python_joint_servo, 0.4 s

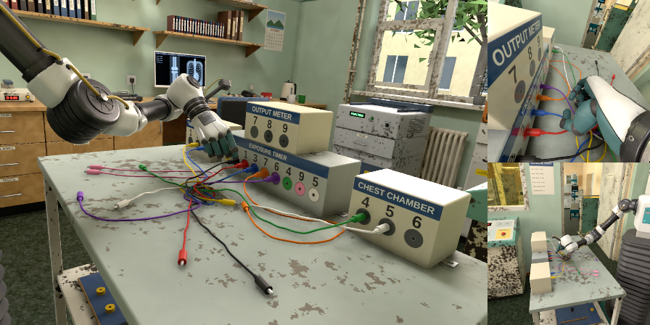R joints 13 37 78 -12 -110 141, 332 -633 881, 14 -44 -89, -87 -49 10, 11, tips 17 29 107, 18 66 108, 6 43 74, -10 40 66, -21 40 59. Torso joints 373. Base. Camera -477 -766 1109, 95 12 -27, 15 -99 8
arm.servo_j([0.226, 0.639, 1.356, -0.209, -1.920, 2.468])
arm.gripper.move(0.011)
arm.move_thumb(0.017, 0.029, 0.107)
arm.move_index(0.018, 0.066, 0.108)
arm.move_middle(0.006, 0.043, 0.074)
arm.move_ring(-0.010, 0.040, 0.066)
arm.move_little(-0.021, 0.040, 0.059)
torso.move(0.373)
base.move(0.000, 0.000, 0.000)

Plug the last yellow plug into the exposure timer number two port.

arm.servo_j([0.223, 0.650, 1.342, -0.189, -1.902, 2.473])
arm.move_index(0.018, 0.065, 0.108)
arm.move_ring(-0.010, 0.040, 0.065)
base.move(0.060, 0.059, -0.138)
